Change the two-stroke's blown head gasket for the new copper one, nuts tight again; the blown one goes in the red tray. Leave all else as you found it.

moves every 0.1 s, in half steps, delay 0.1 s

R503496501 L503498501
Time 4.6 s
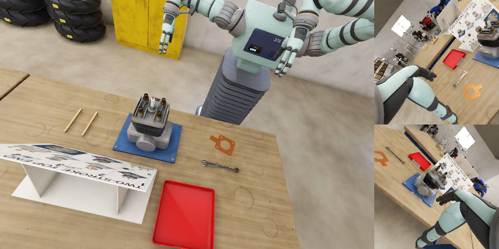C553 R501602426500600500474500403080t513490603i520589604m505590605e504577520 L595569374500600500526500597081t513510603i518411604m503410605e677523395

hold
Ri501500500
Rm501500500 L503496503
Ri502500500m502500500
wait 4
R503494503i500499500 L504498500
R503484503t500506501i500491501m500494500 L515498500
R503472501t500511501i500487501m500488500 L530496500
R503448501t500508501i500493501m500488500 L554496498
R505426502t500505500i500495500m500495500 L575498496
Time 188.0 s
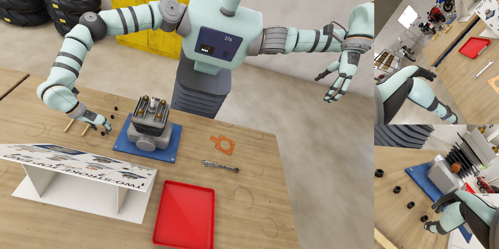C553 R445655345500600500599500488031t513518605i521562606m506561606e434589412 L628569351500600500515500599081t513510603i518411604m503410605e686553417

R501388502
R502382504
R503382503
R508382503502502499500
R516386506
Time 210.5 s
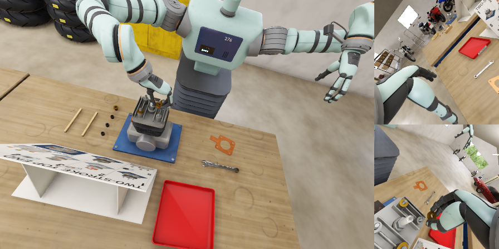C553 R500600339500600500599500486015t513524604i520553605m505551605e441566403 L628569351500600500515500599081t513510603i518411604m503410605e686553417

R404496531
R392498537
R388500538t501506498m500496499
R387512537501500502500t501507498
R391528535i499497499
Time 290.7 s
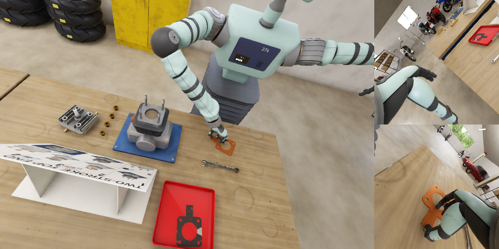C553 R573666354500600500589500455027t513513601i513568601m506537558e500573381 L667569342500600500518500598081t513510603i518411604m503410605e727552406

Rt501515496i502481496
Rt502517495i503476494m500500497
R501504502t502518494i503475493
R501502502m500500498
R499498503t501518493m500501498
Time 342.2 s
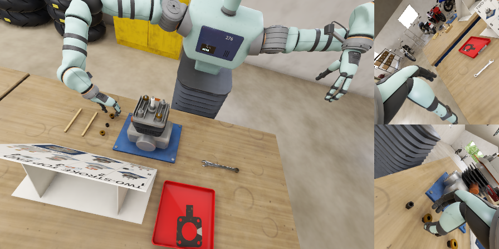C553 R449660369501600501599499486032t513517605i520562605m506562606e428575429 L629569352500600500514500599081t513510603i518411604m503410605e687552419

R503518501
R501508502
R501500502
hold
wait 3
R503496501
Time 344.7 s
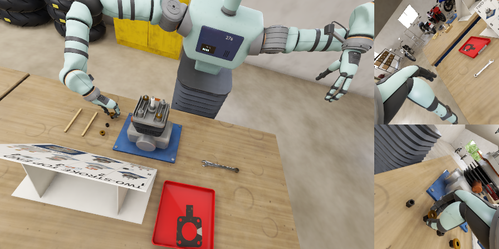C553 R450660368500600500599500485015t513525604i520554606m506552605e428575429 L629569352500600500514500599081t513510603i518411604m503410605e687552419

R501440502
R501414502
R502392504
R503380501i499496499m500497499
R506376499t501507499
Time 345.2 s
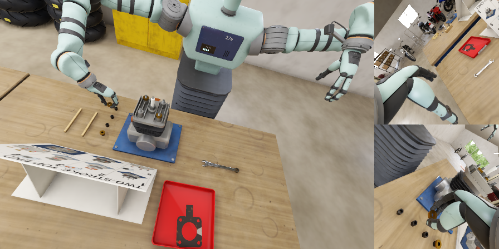C553 R450638369500600499599500485015t513525604i520554605m506552605e428564437 L629569352500600500514500599081t513510603i518411604m503410605e687552419

R513374499m499496499
R528380494
R549388487t501508498
R577408481m500497499e509478476
R599434476
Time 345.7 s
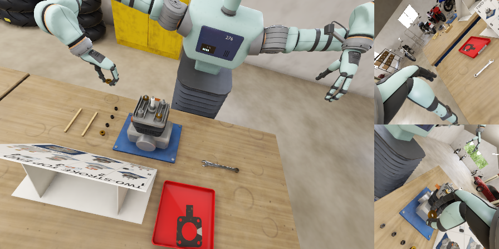C553 R458606366499600499599500485014t513526605i520554605m505552605e429557438 L629569352500600500514500599081t513510603i518411604m503410605e687552419

R611460473
R618480470
R620492469
R617498473
R600500478e527492438
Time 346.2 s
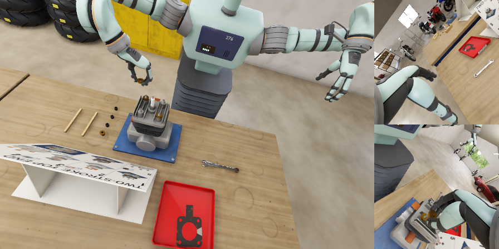C553 R486598359499600500599501485014t514526605i520554605m505552605e433555426 L629569352500600500514500599081t513510603i518411604m503410605e687552419

R578506483499500498500e525496448
R548526490
R520546496
R504544500
R501532502t499505498m500498499
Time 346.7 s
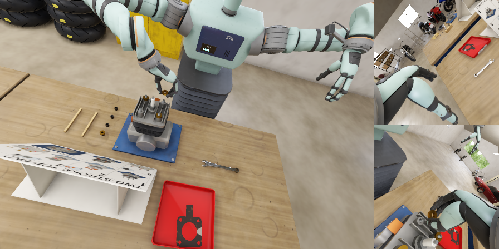C553 R505604355499600500599501485014t514526605i520554605m505552605e438556414 L630569352500600500514500599081t513510603i518411604m503410605e687552419

R499516503
hold
R501498502
hold
R499498503
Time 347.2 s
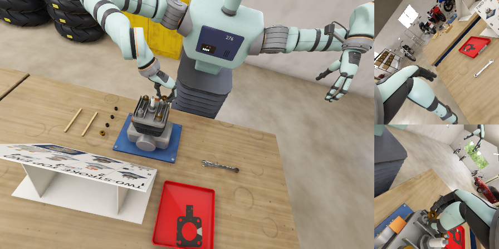C553 R505609355500600500599500485015t512525604i520554605m505552605e438558413 L629569352500600500514500599081t513510603i518411604m503410605e687552419

R498500501
R496502502
R498504501
R499506503
R499508503
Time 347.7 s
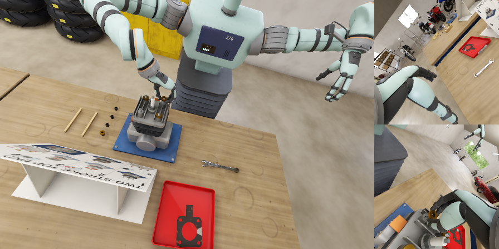C553 R504610354500600500599500485015t512525604i520554605m505552605e437559413 L629569352500600500514500599081t513510603i518411604m503410605e687552419

R501508502
R501508502
R499508503
R499508503
R501508502
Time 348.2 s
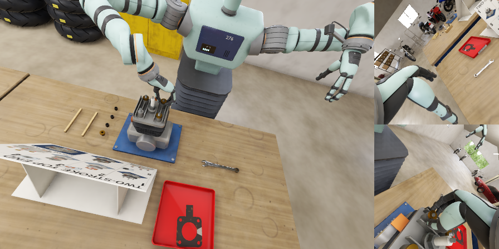C553 R504613354500600500599500485015t512525604i520554605m505552605e437560413 L629569352500600500514500599081t513510603i518411604m503410605e687552419

R501504502t501506499i499497499
R499502503
Rt502508498
Rm500497499
Ri500497500
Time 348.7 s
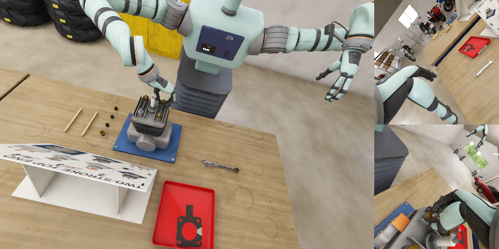C553 R504614355500600500599500485015t512525604i520553605m505552605e437560413 L630569353500600500514500599081t513510603i518411604m503410605e687552419

hold
Rt501506499m500498500
R499502503500498500500t500502500i500499500m500499500
Rt499500500i500501500m500501500
R499502503500498500500t500499500i500502500m500502500
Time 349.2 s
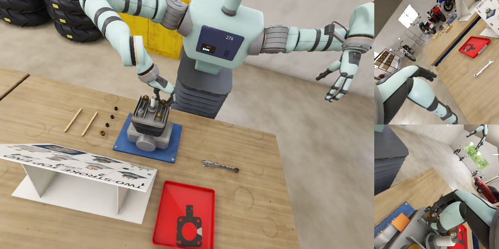C553 R504614354500600500599500485015t513524605i520553605m505552606e437561413 L630569352500600500514500599081t513510603i518411604m503410605e687552419

Rt500499500i500503500m500503500
R499498503500498500500t500498500i500504500m500503500
R499492503500496500500t500495499i500508500m500509500
R501484502t500494499i500510500m500511500
R501478502499498503500t500496500i500505500m500507500
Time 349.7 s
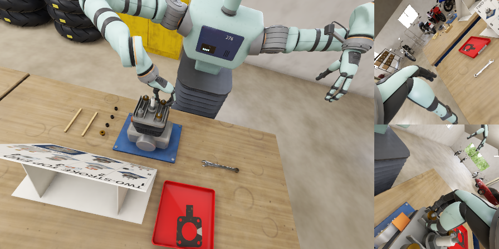C553 R504614355501600500599499488022t513521605i520557605m505556605e437561412 L629569352500600500514500599081t513510603i518411604m503410605e687552419

R499472503i500501500m500502500
R499464503
R496450502
R489440500
R466452497
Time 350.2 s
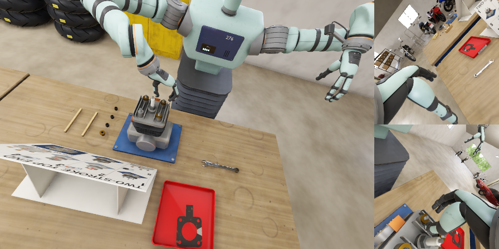C553 R504605354499600500599501489032t512517605i520562605m505562605e438557413 L629569352500600500514500599081t513510603i518411604m503410605e687552419

R440476493
R410490489
R387496486500502500500
R378502486
R375508485
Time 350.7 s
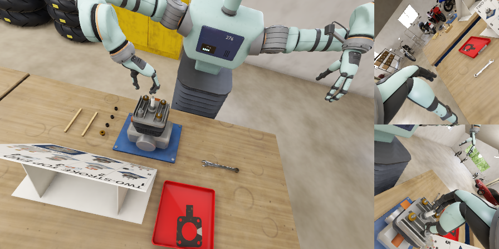C553 R481599351500600500599500488032t512517605i520562605m505562605e434557420 L629569352500600500514500599081t513510603i518411604m503410605e687552419

R380522485501502502500e498510496
R389542486e501514488
R407570488
R426594491501502502500
R449608494
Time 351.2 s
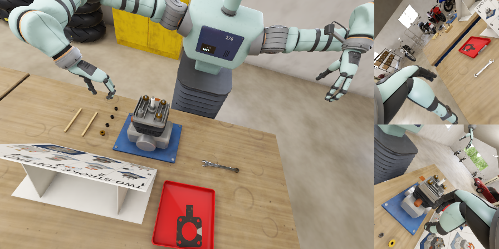C553 R453609347501600500599499487032t512517605i520562605m505562605e434561419 L629569352500600500514500599081t513510603i518411604m503410605e687552419

R473620499
R490624502
R499622503499502503500
R503614501
R503600501
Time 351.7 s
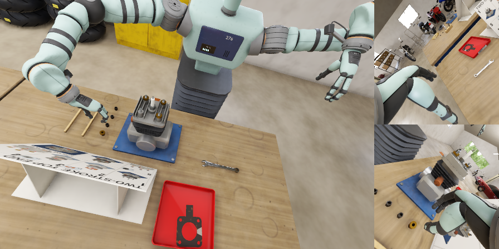C553 R446642346501600501599500486032t512517605i520562605m505562605e434576413 L629569352500600500514500599081t513510603i518411604m503410605e687552419

R501576502
R502550504
R503532503
R503522503
R501512502
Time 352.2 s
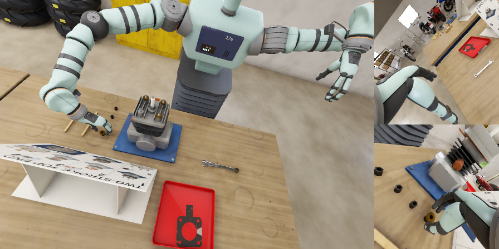C553 R446661345500600501599500485032t512517605i520562605m505562605e437587410 L629569352500600500514500599081t513510603i518411604m503410605e687552419

hold
hold
hold
R502496499t500506500i500496500m500495500
hold
Rt500506500i500496500m500495500
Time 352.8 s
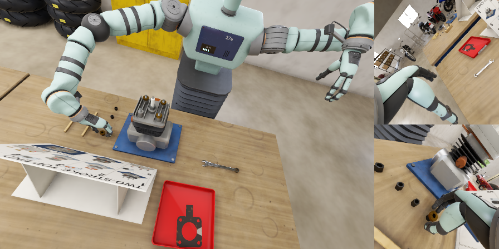C553 R446663345500600500599500485030t513518605i520561605m505561605e437588409 L629569352500600500514500599081t513510603i518411604m503410605e687552419

Rt500505500i500496500m500495500
R501496502t500504500i500496500m500495500
Rt500505500i500496500m500495500
Rt500500499i500496500
R501496502t500503499i501500500m500499499
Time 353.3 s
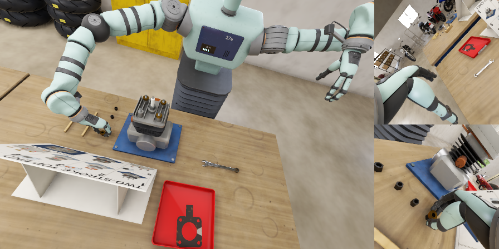C553 R446663345500600500599500486016t513525605i520555605m505554606e438588409 L629569352500600500514500599081t513510603i518411604m503410605e687552419

R501494502t501507498i500499499m500497498
R501490502t501509498i499499499
R501484502i499497499
R501478502
R501472502
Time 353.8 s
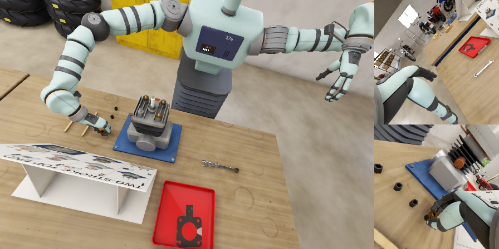C553 R446661345500600500599500486015t513526604i520555605m505553605e437587409 L629569352500600500514500599081t513510603i518411604m503410605e687552419

R502462504
R502438504
R501412502e494448511
R501392502
R502376504499500498500
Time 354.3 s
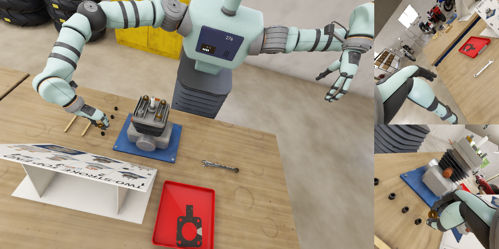C553 R446647345500600500599500485015t513526604i520555605m505553605e435578412 L629569352500600500514500599081t513510603i518411604m503410605e687552419

R503372503
R507374501
R520376500
R540384498
R570408495
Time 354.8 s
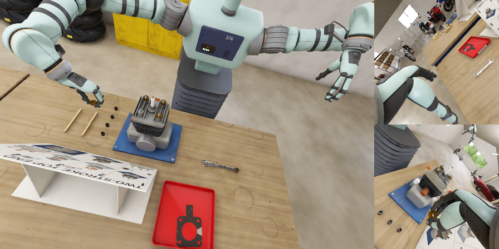C553 R448613345500600499599500485015t513526604i520555605m505553605e434563417 L629569352500600500514500599081t513510603i518411604m503410605e687552419

R595436493
R612466490
R616488491
R603498492e518492470
R582506492
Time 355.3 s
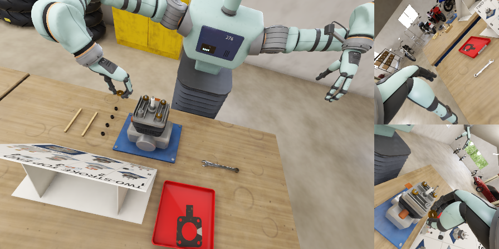C553 R474599343499600500599500485015t513526604i520555605m505553605e437558415 L629569352500600500514500599081t513510603i518411604m503410605e687552419

R551526497
R522544501
R507544501
R501534502
R499516503
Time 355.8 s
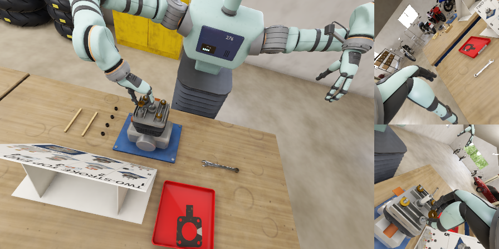C553 R486608341500600500599500485015t513526604i520555605m505553605e439560411 L629569352500600500514500599081t513510603i518411604m503410605e687552419

hold
hold
R498500501
R496502500
R496504502501502502500
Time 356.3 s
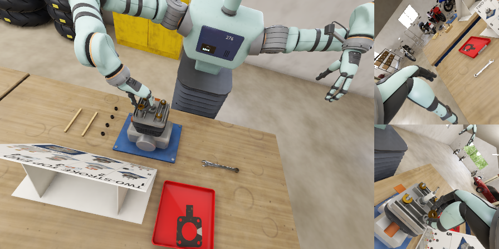C553 R486610341500600500599500485015t513526604i520555605m505553605e439561410 L629569352500600500514500599081t513510603i518411604m503410605e687552419

R499506503
R501506502
R501508502t499506498
R499508503
R499510503
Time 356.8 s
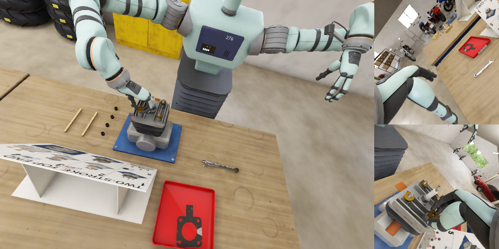C553 R486612341499600500599501485015t513526604i520555605m505553605e439561410 L629569352500600500514500599081t513510603i518411604m503410605e687552419

R501508502
R501506502
R499504503
hold
Rt502506498
hold
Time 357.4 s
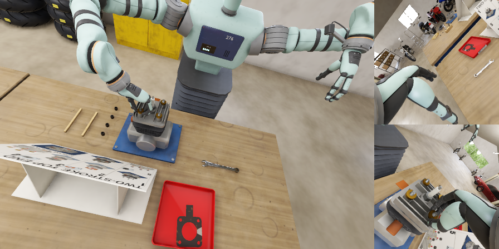C553 R486614341500600500599500485015t512526604i520554605m505553605e438562410 L630569352500600500514500599081t513510603i518411604m503410605e687552419

hold
R499492503
R499484503
R501478502
R502476504
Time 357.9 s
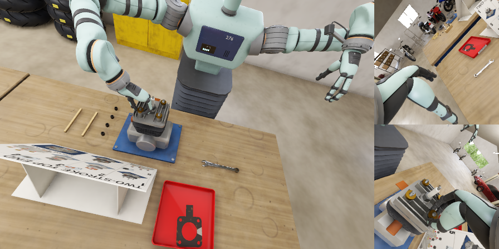C553 R486613341500600500599500485015t513526604i520555605m505553605e438562410 L629569352500600500514500599081t513510603i518411604m503410605e687552419

R502478504
R501484502
R499490503
hold
Rt500506499
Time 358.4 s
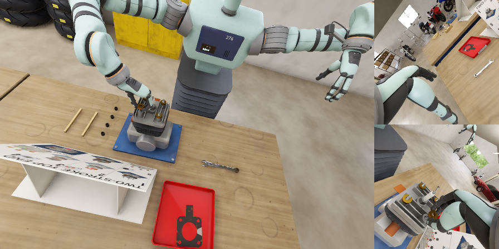C553 R486609341499600500599501485015t513526604i520555605m505553605e439560411 L629569352500600500514500599081t513510603i518411604m503410605e687552419

hold
hold
R501500502
R500504500499498498500
R498506501
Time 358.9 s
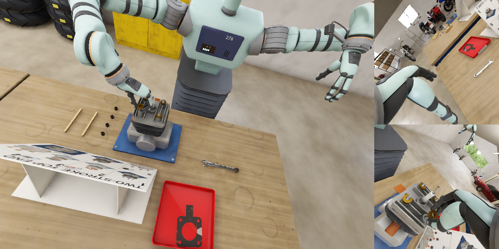C553 R486609341499600500599501485015t513526604i520555605m505553605e439560411 L629569352500600500514500599081t513510603i518411604m503410605e687552419

R499506503
R500508504
R499508503
R501508502
R501510502
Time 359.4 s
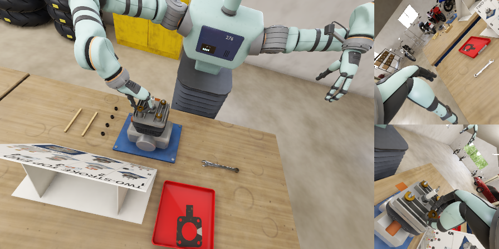C553 R486612341500600500599500485015t513526604i520555605m505553605e438562410 L629569352500600500514500599081t513510603i518411604m503410605e687552419

R501508502
R499506503
R499504503
hold
hold
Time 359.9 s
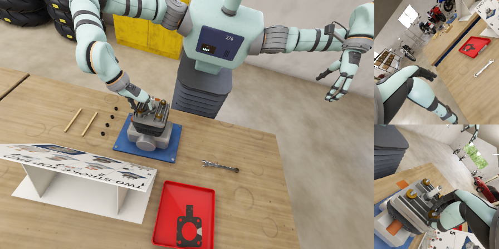C553 R486614341500600500599500485015t513526604i520554605m505553605e438563410 L629569352500600500514500599081t513510603i518411604m503410605e687552419

hold
Rt500503500i500498500m500499500
R499500503500498500500t501500500i500500501m500499500
Rt500499500i500501500m500501500
R501500502501498502500t500499500i500502500m500502500
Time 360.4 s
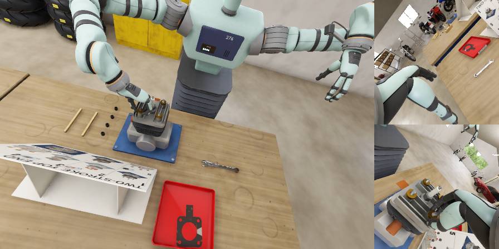C553 R486614341501600500599499486016t513525605i520554605m505553605e438563410 L630569352500600500514500599081t513510603i518411604m503410605e687552419

R501498502t500499500i500503500
R499492503498496501500
R499484503i500502500
R502476504500498500500t500498500m500501500
R502470504i500499500
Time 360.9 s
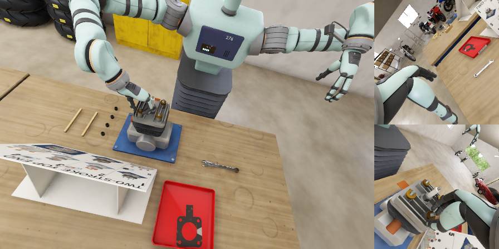C553 R486612341500600500599500489020t513524605i520557605m505555605e439562410 L629569352500600500514500599081t513510603i518411604m503410605e687552419

R499464503
R498452505
R495440509
R481452526500498500500
R464474547
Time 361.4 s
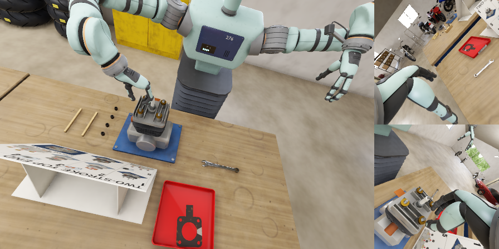C553 R484600344500600500599500489021t513522605i520556605m505556605e438557413 L630569352500600500514500599081t513510603i518411604m503410605e687552419

R443490569500496500500
R429498586502494499500
R424506595502494499500
R422514596502492499500
R427534591502492499500
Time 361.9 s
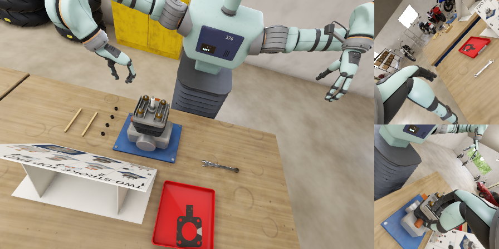C553 R467600363500600499600500493021t513522605i520556605m505556605e431556431 L629569353500600500514500599081t513510603i518411604m503410605e687552419

R433558582503492501500
R448582565501492502500
R462600547501494502500
R476610530503494501500
R489616516502494499500
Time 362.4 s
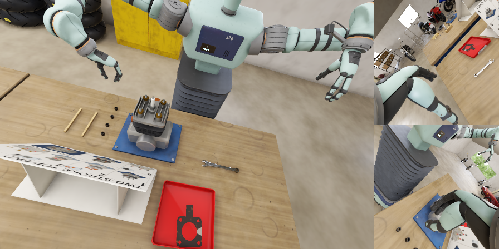C553 R452621381500600499600500500021t513522605i520556605m505556605e428558448 L629569353500600500514500599081t513510603i518411604m503410605e687552419

R496620506500496500500e496526460
R500618504499496503500
R502606504499496503500
R501594502
R503568501498498501500
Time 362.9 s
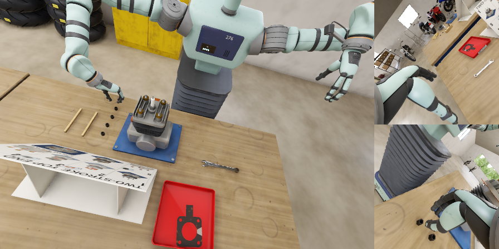C553 R451654382501600500600499504021t513522605i520556605m505556605e427567438 L629569352500600500514500599081t513510603i518411604m503410605e687552419

R503544501
R501530502
R501520502
R501508502
R501500502
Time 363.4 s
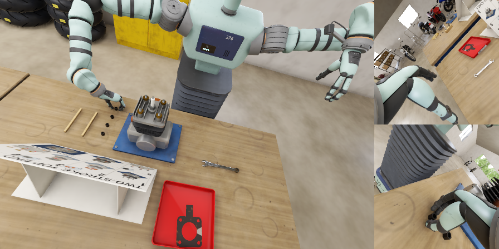C553 R451665382500600500600500505021t513522605i520556605m505556605e427574432 L629569352500600500514500599081t513510603i518411604m503410605e687552419

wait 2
R498500501
R497500499500502500500
hold
R498500501
Rt499498500m500501500
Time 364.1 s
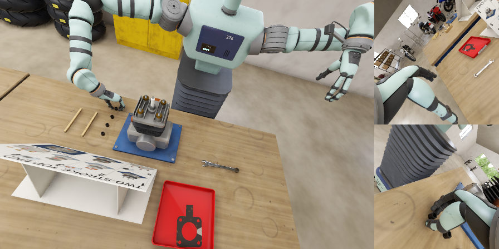C553 R450665382500600500600500504020t514523604i520556605m505556605e427574432 L629569352500600500514500599081t513510603i518411604m503410605e687552419

hold
Rt499501500i500498500m500497500
R501500502t499504500i500496500m500495500
R502500499502500499500
R502500499i500495500m500495500
R503500501500498500500t499505500i500495500m500495500
R503500501t499505500i500495500m500495500
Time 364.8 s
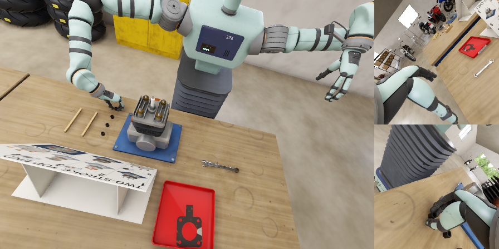C553 R450665381500600500600500504013t514525605i520551605m505551605e427574432 L629569352500600500514500599081t513510603i518411604m503410605e687552419

Rt499506500i500495500m500495500
Rt499507499i500495500m500495500
Rt499504499i500499500m500499500
R503498501t500508498i499498499m500499499
R501494502t500512496i499496498m500497498
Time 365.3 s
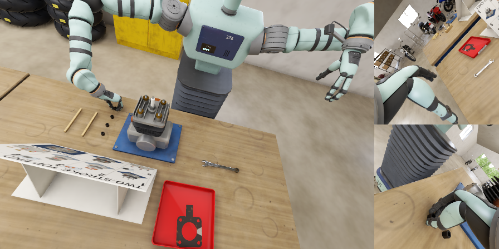C553 R451665381500600500600500505008t513526605i520548606m505546606e427574432 L629569352500600500514500599081t513510603i518411604m503410605e687552419

R501486502t501514495i499494497m500495497
R501478502t501512496
R501472502
R501462502i498494498m499494497
R503440501500496500500
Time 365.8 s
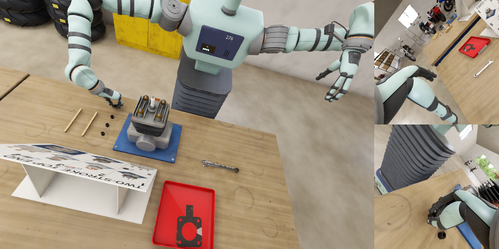C553 R451660381500600500600500505005t513529604i521547605m506547605e427572434 L629569352500600500514500599081t513510603i518411604m503410605e687552419

R503420501500488500500
R500416500500462500500
R500420500502434499500
R500424500502412499500t500511496m500496498e513482455
R500426500502398499500e518476446
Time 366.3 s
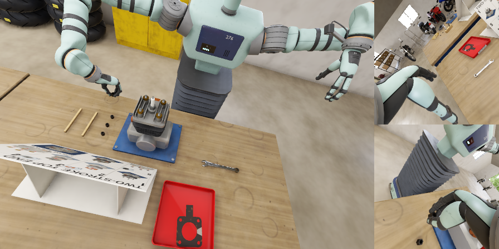C553 R451640381500600499591500541005t513529604i520547605m505546605e428565435 L629569353500600500514500599081t513510603i518411604m503410605e687552419

R502424499503392501500
R503424501501392502500
R503424501501392502500
R503424501503392501500
R503426501503392501500
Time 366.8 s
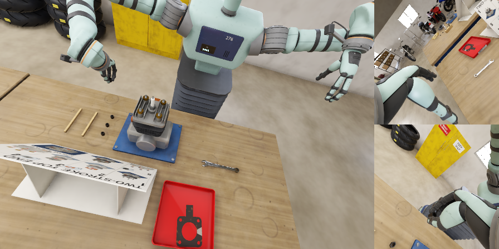C553 R450619381500600499512501599005t513530604i520548605m505546605e433557425 L629569352500600500514500599081t513510603i518411604m503410605e687552419

R506430499503392501500e527436497
R513438494503392501500
R519446489501392502500
R528456483501392502500
R534466478501394502500
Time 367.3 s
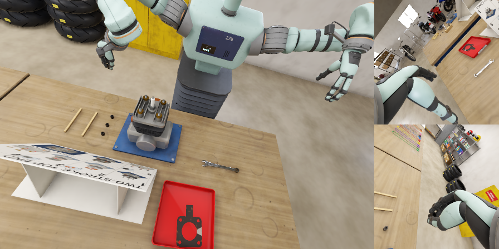C553 R454603379500600500420501561005t513530604i520548605m505546605e438542427 L630569352500600500514500599081t513510603i518411604m503410605e687552419

R543478474501396502500
R552488469501394502500
R556494464500394500500
R558496463499394498500
R560496463497394499500
